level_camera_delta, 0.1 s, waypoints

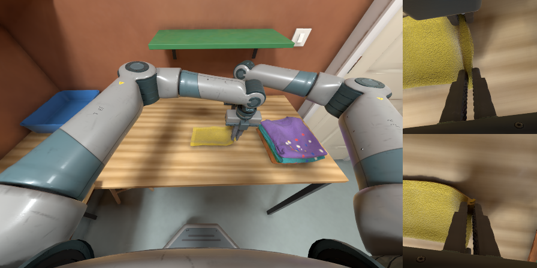R 164 496 505, -2 99 -12, 100 2 -4, 10. L 159 496 410, -1 99 13, 100 2 -4, 9. Base. Head 0 49. Camera 555, 0 75 66, 100 0 0

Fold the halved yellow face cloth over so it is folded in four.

R480480501500501489496 L480480501499501489497 B500500500 E499500
